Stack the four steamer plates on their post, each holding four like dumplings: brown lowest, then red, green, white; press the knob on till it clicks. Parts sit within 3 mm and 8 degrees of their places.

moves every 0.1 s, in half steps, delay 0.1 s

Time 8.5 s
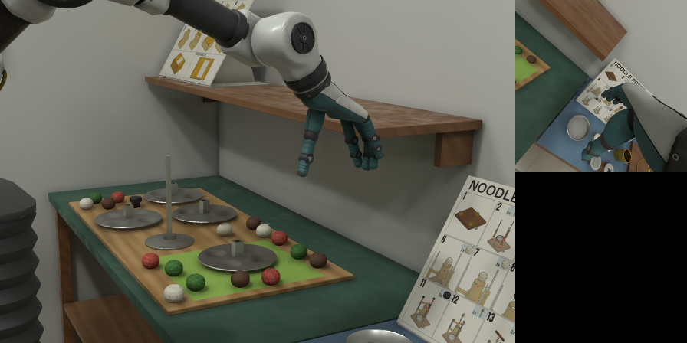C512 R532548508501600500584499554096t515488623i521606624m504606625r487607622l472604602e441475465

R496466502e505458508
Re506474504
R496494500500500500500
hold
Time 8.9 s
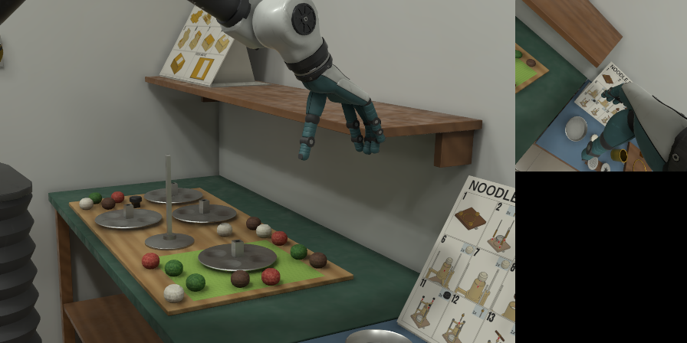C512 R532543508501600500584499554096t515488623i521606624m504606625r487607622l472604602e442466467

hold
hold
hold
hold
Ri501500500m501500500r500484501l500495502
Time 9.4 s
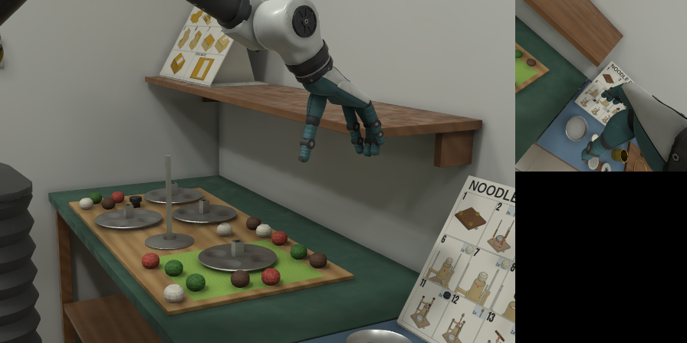C512 R532544508500600500584500554096t515488623i521606624m504606625r487607622l472604602e442466467

Ri502500500r500456492l502471507
Ri502500500m502500500r502439465l506443491
Rr503454448l507443463
Rr502481459l504470455
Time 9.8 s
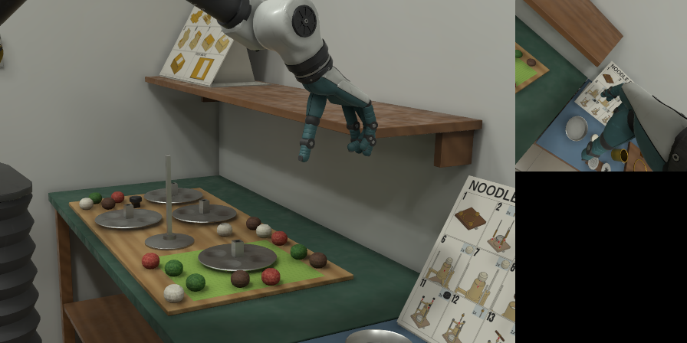C512 R532544508500600500584500554096t515488623i523605624m506606625r489548599l476556602e442466467

Rl500494469
Rl500500490
Rr500501496l501500496
R496498500
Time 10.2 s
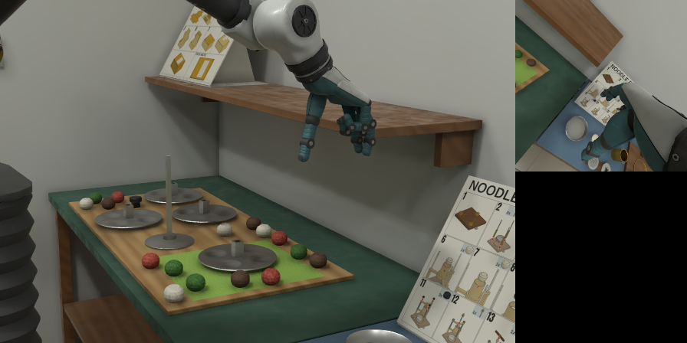C512 R532544508500600500584500554096t515488623i523606624m506606625r490540569l478538562e442466467

R494500496500502502500r500500498
R493504490502504502500l500500499
R493510484506504504500
R491516481508506503500
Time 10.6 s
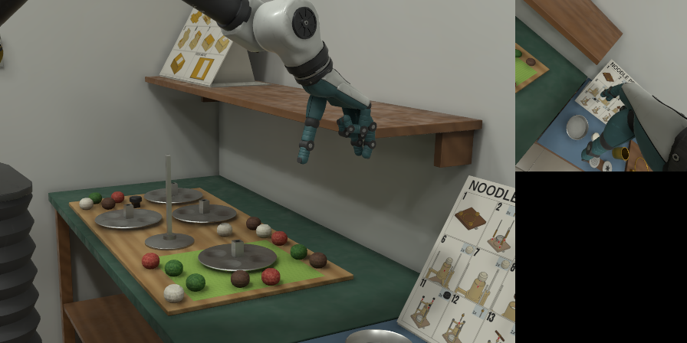C512 R532545507499600501585500552096t515488623i523606624m506606625r490540566l479539560e442467466

R490522477508508505500
R488528475510508505500
R486534475511510507500
R482540475513512509500
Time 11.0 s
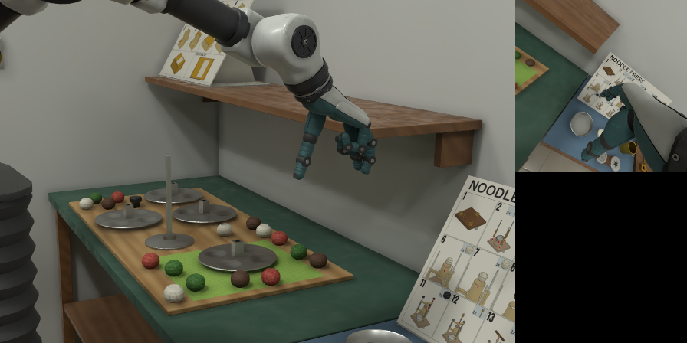C512 R530550502496600509588500548096t515488623i523606624m506606625r490540566l479539560e441474459

R482544477515512509500
R481550481517512509500
R479554485517512509500
R478556493517512511500
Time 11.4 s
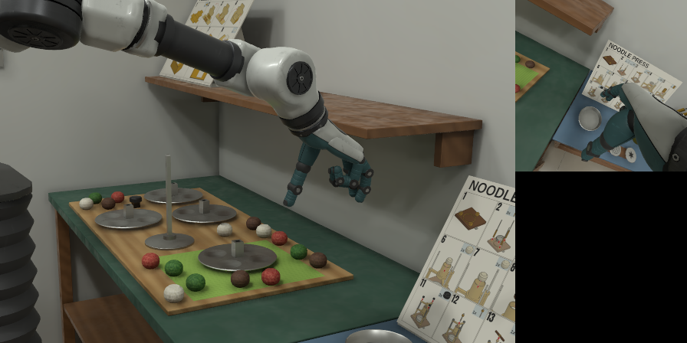C512 R527561498490597520592501540096t515488623i523606624m506606625r490540566l479539560e439488449

R476560500517514511500
R476560508517514511500e482600475
R475562516519512511500e481602481
R475556522517512511500e481596491
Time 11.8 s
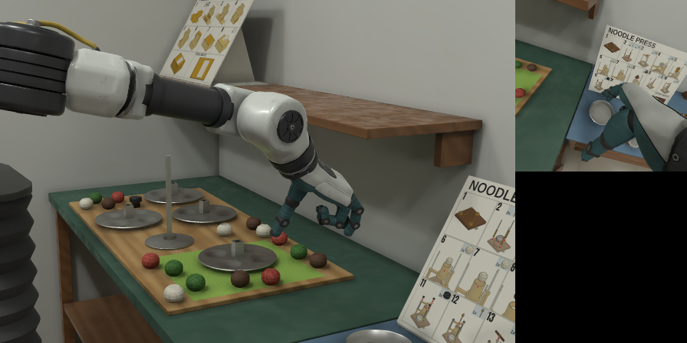C512 R523574499486593534595504531096t515488623i523606624m506606625r490540566l479539560e435508442

R474554530517512511500e480602497
R476550534517510509500
R478546538517510509500
R481542541515510509500
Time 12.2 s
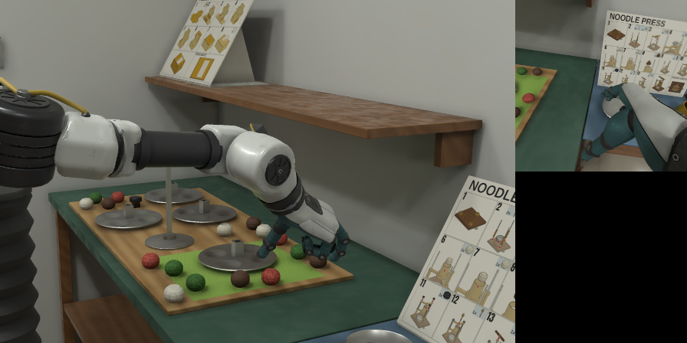C512 R519585505482587546597507524096t515488623i523606624m506606625r490540566l479539560e431527441

R483534543514508507500
R483530539513506507500
R484524537510506505500
R486518533508506505500
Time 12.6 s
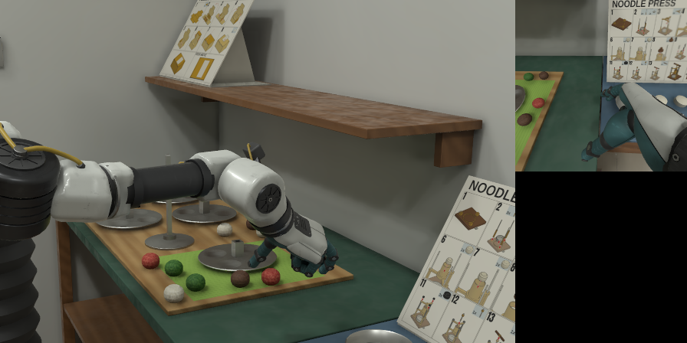C512 R515593514480581556598510520096t515488623i523606624m506606625r490540566l479539560e428543445

R490512527508504503500
R493508520
R495504512502502502500
R496500506
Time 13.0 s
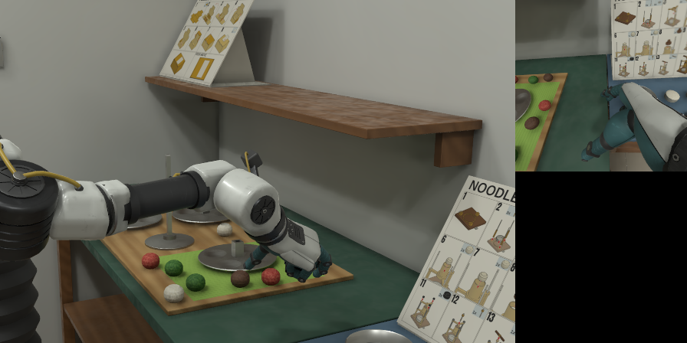C512 R514596519480577560598511518096t515488623i523606624m506606625r490540566l479539560e426550449

hold
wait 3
R496494504
hold
hold
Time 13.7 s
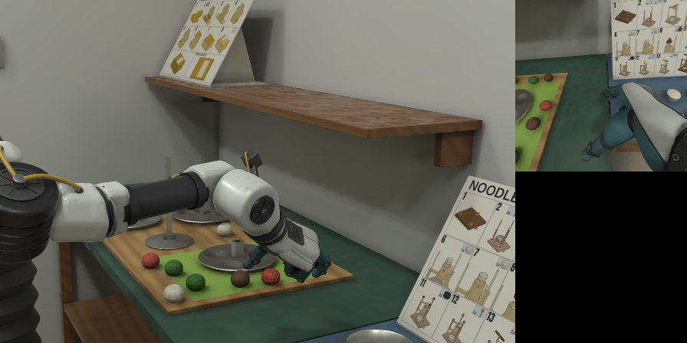C512 R514595520480577560598512517096t515488623i523606624m506606625r490540566l479539560e426551449

hold
B501502502
B503510512
B507524529
B511538547
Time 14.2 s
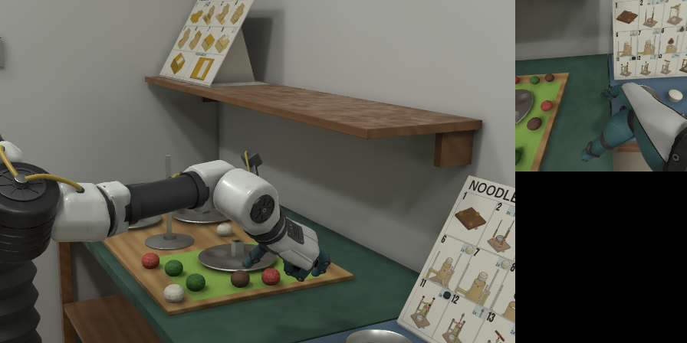C512 R514595522479577560598512518096t515488623i523606624m506606625r490540566l479539560e427551452

B514550560
B515556567
B515557568
B513551562
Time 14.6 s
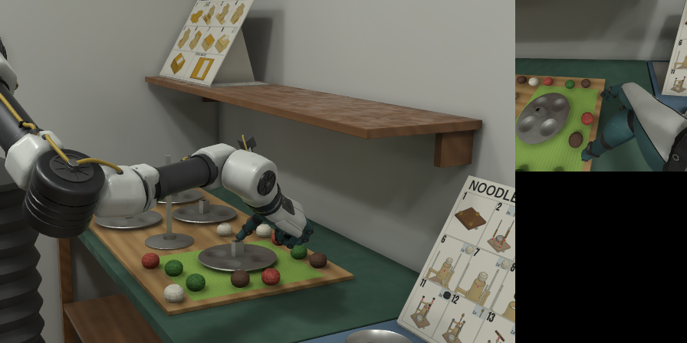C512 R508595567470577556593512534096t515488623i523606624m506606625r490540566l479539560e434552482

B511542552
B508529537
B504514518
hold
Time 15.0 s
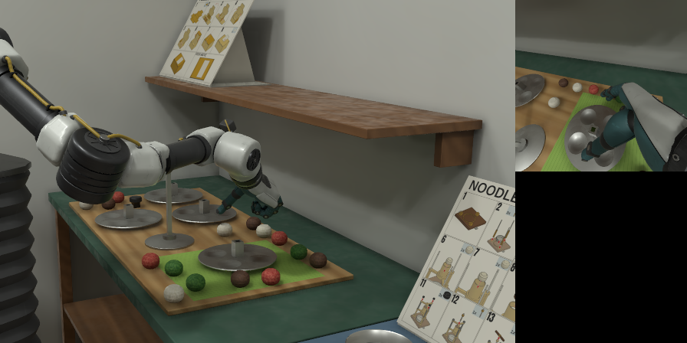C512 R497595608462577550587512547096t515488623i523606624m506606625r490540566l479539560e437551512

hold
hold
hold
hold
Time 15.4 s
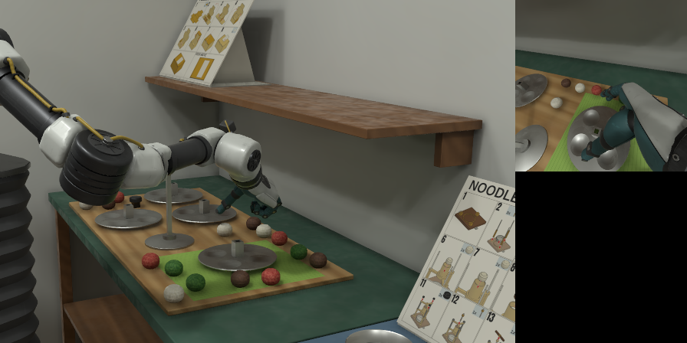C512 R497596608461577551587512548096t515488623i523606624m506606625r490540566l479539560e437551514

hold
hold
hold
hold
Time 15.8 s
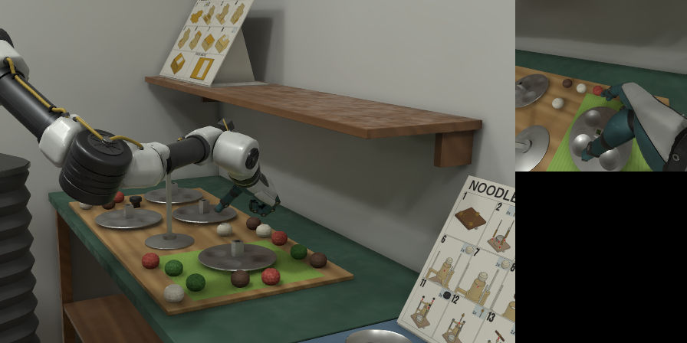C512 R496595609461577550587512548096t515488623i523606624m506606625r490540566l479539560e437551514

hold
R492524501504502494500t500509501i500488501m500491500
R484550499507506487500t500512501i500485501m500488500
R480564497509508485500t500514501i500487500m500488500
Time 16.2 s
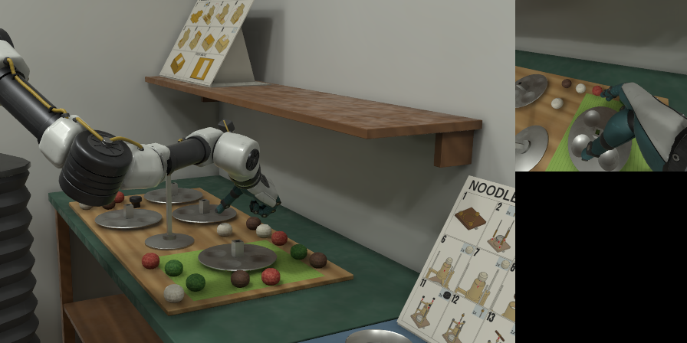C512 R497597609463577551587510548096t515490624i523602625m506604625r490540566l479539560e436552514

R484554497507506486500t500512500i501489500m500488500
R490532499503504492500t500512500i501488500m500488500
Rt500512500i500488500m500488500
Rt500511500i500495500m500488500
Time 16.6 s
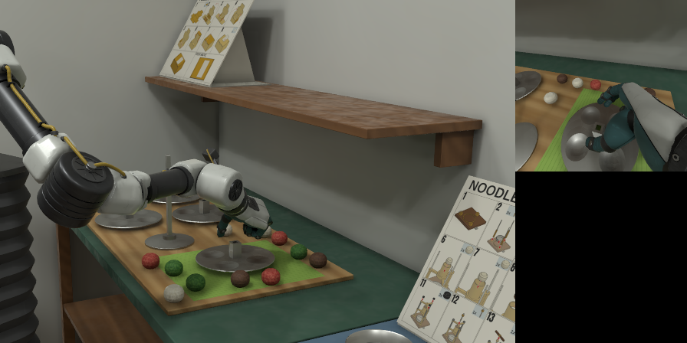C512 R494608608472578556590500544063t515507624i524583625m506587625r490540566l479539560e428561513

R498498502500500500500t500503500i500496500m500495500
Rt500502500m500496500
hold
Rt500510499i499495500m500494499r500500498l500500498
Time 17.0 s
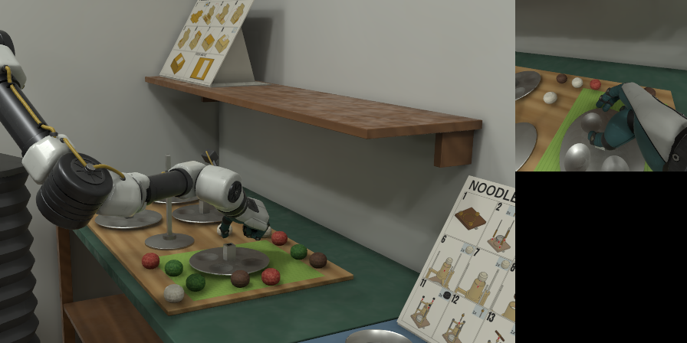C512 R494609609472578556590500544046t515516625i524576625m506577625r490540566l479539560e428561513

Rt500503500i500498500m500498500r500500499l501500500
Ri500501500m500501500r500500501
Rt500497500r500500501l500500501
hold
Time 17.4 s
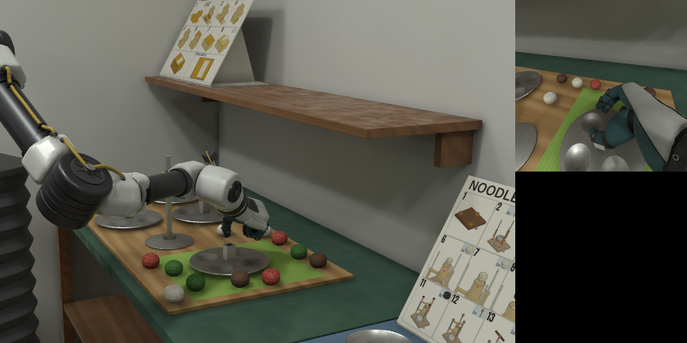C512 R494608609472578556590500544039t515520624i524574625m506574625r490540566l479539559e428561513

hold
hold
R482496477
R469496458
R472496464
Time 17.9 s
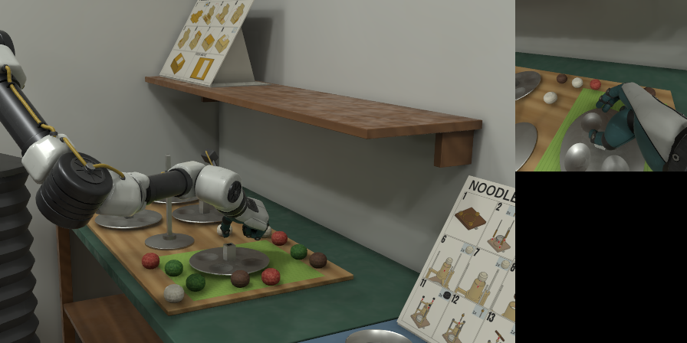C512 R493608607472578556590500544042t515519624i524575625m506575625r490540566l478539560e428559511

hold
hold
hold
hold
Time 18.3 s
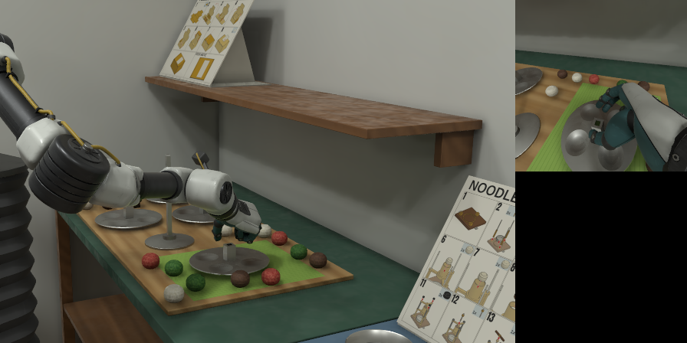C512 R490608602472578557590500544042t515518624i524575625m506575625r490540566l478539560e429552505

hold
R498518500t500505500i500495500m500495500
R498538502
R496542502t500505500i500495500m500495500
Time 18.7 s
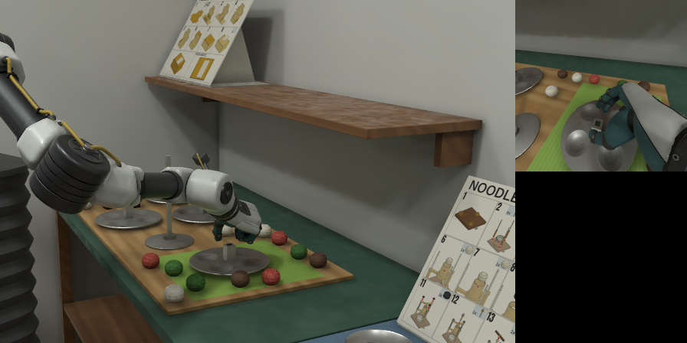C512 R490610603472578556590500544040t515519624i524574625m506574625r490540566l478539560e428553506

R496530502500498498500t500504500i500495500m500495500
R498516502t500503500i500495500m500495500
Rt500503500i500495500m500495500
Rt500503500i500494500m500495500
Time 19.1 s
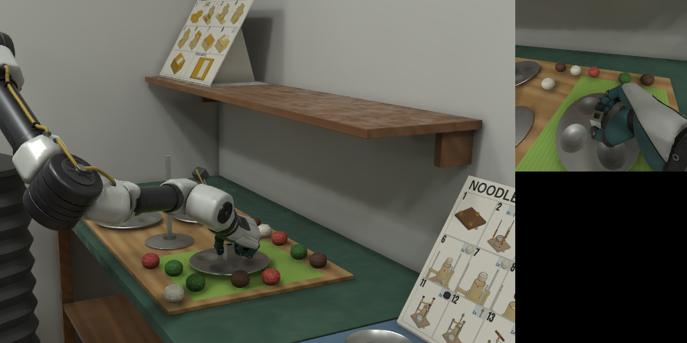C512 R490617603472578556589500545027t515525624i524567626m506567625r490540566l478539560e425561509

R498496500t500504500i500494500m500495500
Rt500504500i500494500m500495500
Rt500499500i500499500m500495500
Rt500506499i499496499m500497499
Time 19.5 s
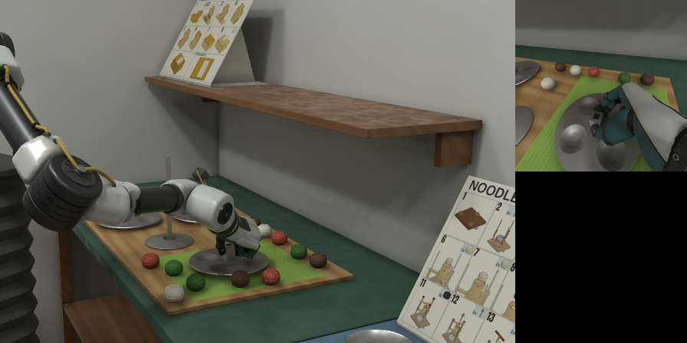C512 R490617603472578556589499545019t515528624i524561626m506562626r490540566l478539560e425561509

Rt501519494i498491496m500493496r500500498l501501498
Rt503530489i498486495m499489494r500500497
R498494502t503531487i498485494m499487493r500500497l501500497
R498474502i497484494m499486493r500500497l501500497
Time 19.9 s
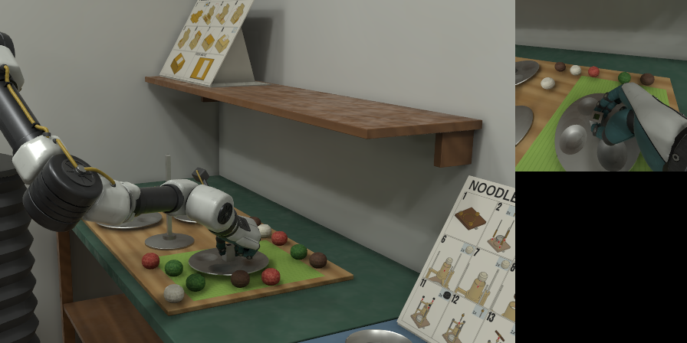C512 R490617603472578556589500545016t515530624i524560625m506560625r490540564l479540558e425561509

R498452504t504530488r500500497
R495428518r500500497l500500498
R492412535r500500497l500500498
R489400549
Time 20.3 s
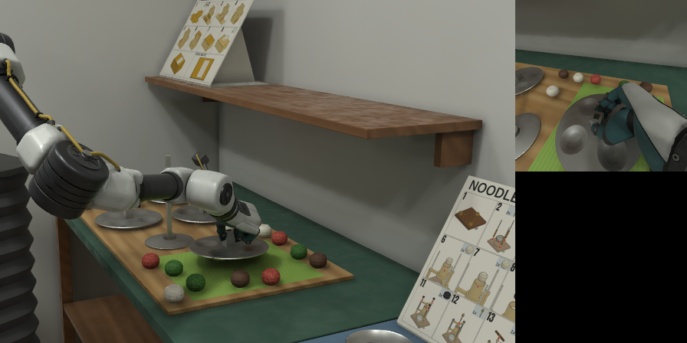C512 R489607605472578556589499545015t515530624i523560626m505560625r490540560l479540555e428554506

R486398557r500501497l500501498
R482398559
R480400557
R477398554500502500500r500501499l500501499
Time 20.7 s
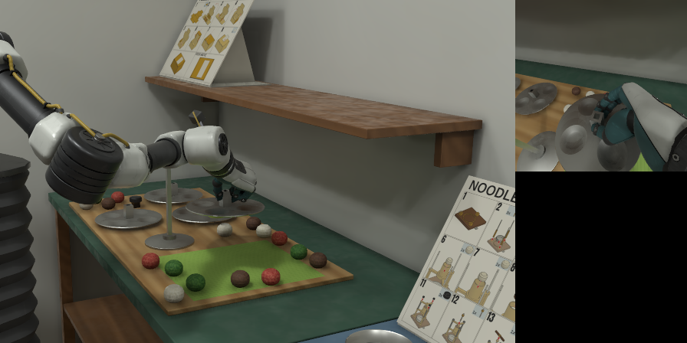C512 R487587616472578556589500545015t515530624i523560626m505560625r490540557l479541552e434549508

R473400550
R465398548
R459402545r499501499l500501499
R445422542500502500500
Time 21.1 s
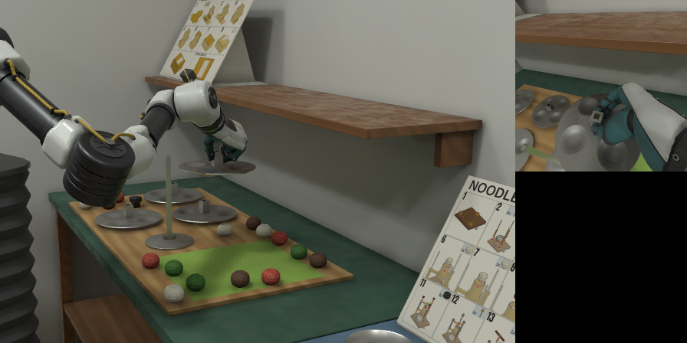C512 R481566626473578556590500544015t515530624i523560626m505560625r490541557l478541551e438552516

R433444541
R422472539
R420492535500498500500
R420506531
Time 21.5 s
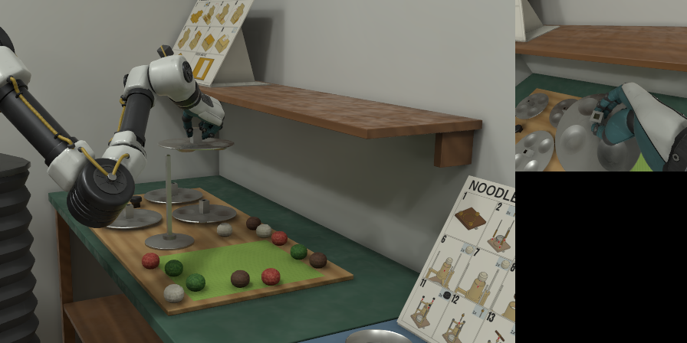C512 R468557634473578557590500543015t515530624i523560626m505560625r490542556l478542551e434567534

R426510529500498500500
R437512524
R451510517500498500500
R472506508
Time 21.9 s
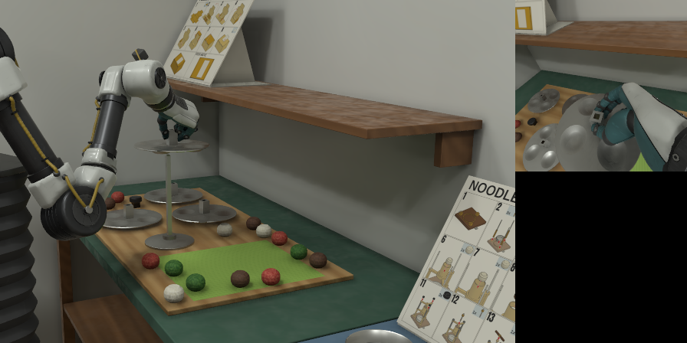C512 R454559640473578557590499544015t515530624i523560626m505560625r490542556l478542551e416583557

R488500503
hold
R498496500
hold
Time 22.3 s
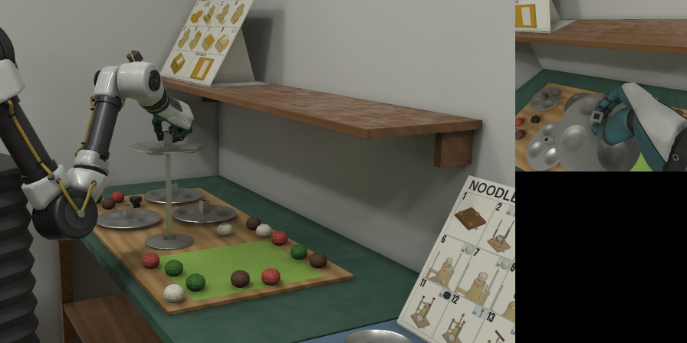C512 R452560640473578557590500544015t515530624i523560626m505560625r490542556l478542551e411586562

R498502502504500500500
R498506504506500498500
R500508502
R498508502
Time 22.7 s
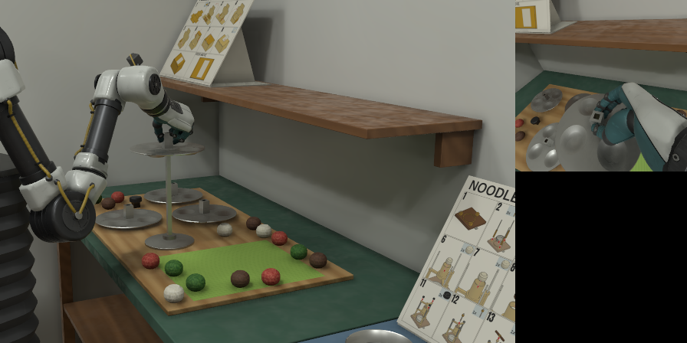C512 R452561641473577558590498544015t515530624i523560626m505560625r490542556l478542551e410586560

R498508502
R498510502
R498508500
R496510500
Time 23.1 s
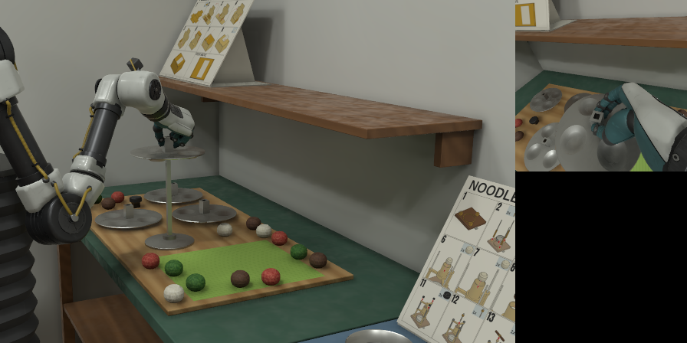C512 R453564641473577558590498544015t515530624i523560626m505560625r490542556l478542551e408587559

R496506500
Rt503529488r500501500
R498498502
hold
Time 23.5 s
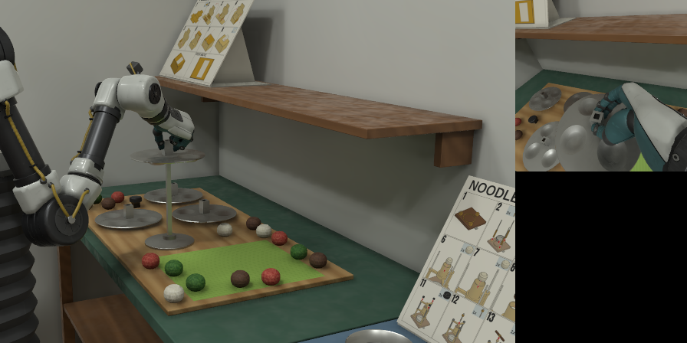C512 R452565641473577559590498544015t515530624i523560626m505560625r490542556l478542551e407587558

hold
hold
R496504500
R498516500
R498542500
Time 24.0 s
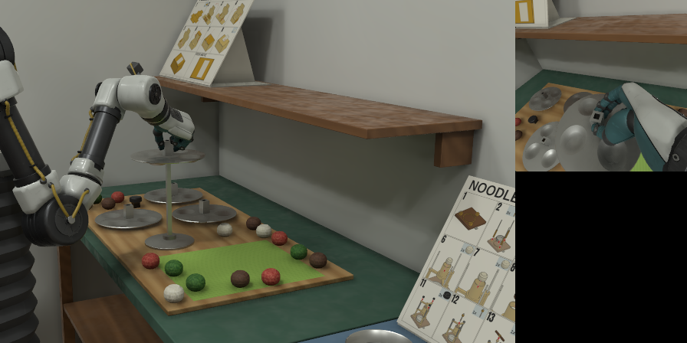C512 R453566641473577559590498544015t515530624i523560626m505560625r490543556l478542551e407587558

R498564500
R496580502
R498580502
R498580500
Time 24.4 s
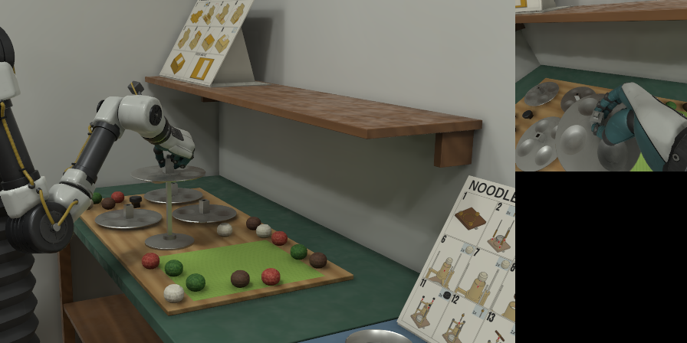C512 R453578641473577558590498544015t515530624i523560626m505560625r490543556l478542551e400590553

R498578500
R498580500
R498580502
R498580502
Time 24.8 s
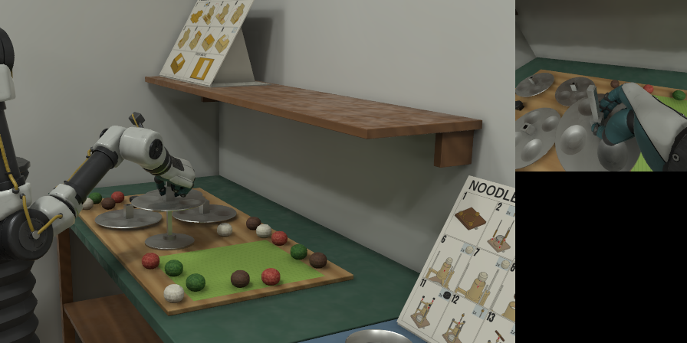C512 R453595641473577558590498544015t515530624i523560626m505560625r490543556l478542551e392591548

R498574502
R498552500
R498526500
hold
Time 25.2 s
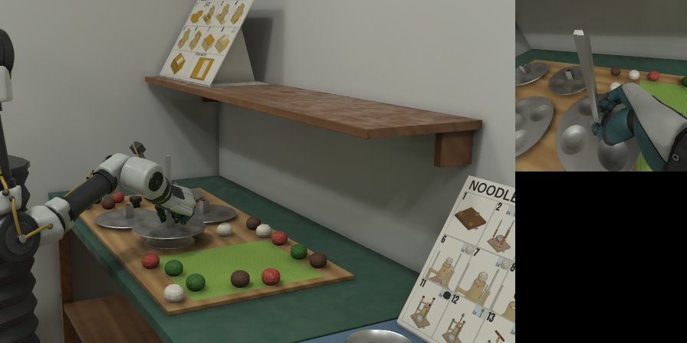C512 R453611641473577558590498544015t514530624i523560626m505560625r490543556l478542551e387592547

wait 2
R498498502t501515495i499491497m500493497
R498500502t499500500i500499500m500499500
Rt500498500i500502500m500502500
R500496498t500497500i500504500m500504500
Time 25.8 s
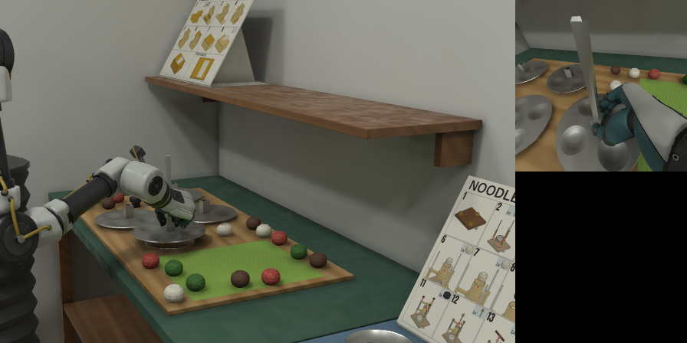C512 R453612641473577559590497544017t514529624i523560626m505561625r490543556l478542551e386592547

R507478484t501491500i500512500m500511500r500499502l500499501
R520460469t501483500i500519500m500519500r500497503l501498505
R545458459492494495500t501488500i500515500m501515500r500498506l500499503
R569468457481490489500t500494500m501508500r500499504l501498505
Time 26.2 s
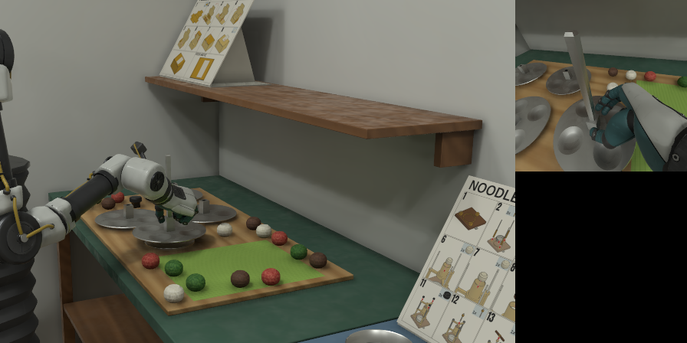C512 R454608638473577559590497544039t515519624i523573626m505573625r490541558l478541553e391590542

R584482462473488484500l500500503
R590494468469486480500i501500500r500500502
R590502474469484480500r500500502l500500502
R590504474470484478500r500500502
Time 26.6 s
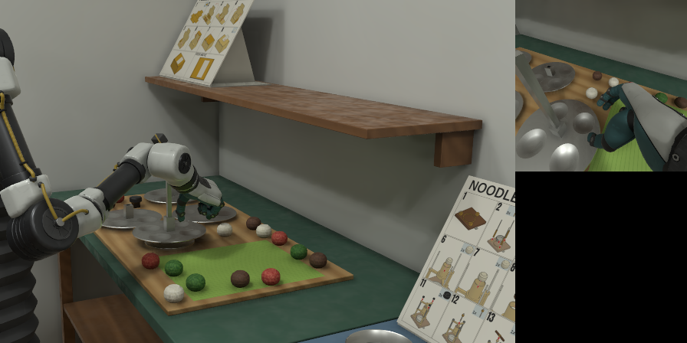C512 R471605628477588542585497552053t515513624i523581626m506580625r490540562l478540557e410583535

R590504470470484478500r500500502
R590502468470484476500r500500502
R590502468472484476500l501500501
R590504468472484474500
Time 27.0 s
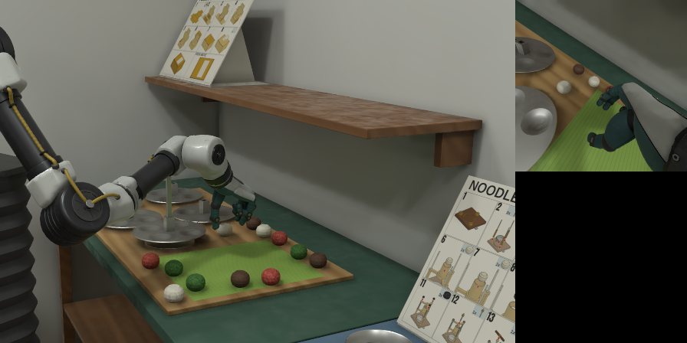C512 R490607621487597520578497562053t515513624i524581626m506580625r490540565l478540559e423578539

R588502466472484474500l501499501
R588502466474484474500
R588502466474484474500
R588502466474484472500
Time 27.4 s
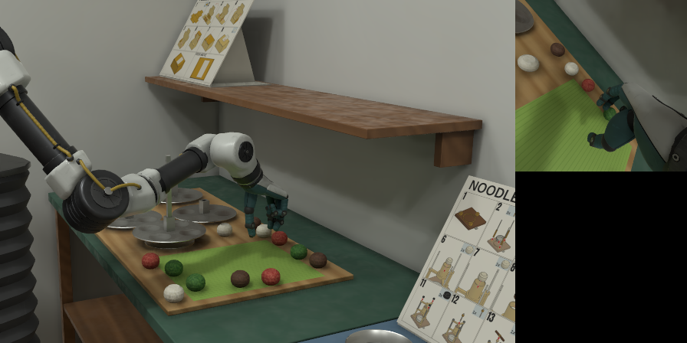C512 R510608613503600500570498572053t515513624i524581626m506581625r490540566l479539560e430574546

R588502466476482472500
R584502466478482471500
R570500469482486473500
R555500476485490479500
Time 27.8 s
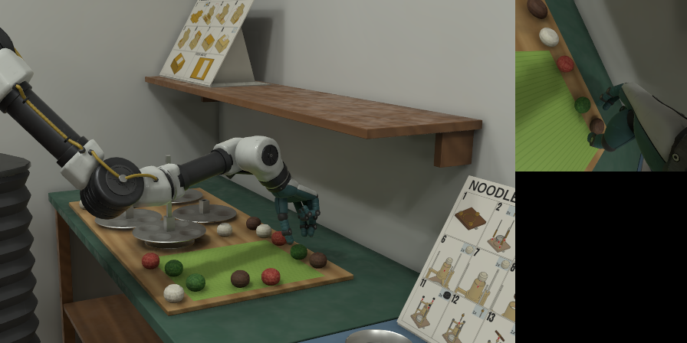C512 R529609604522596484560499580053t515513624i524581626m506581625r490540566l479539560e436569553

R529498486491494487500
hold
hold
hold
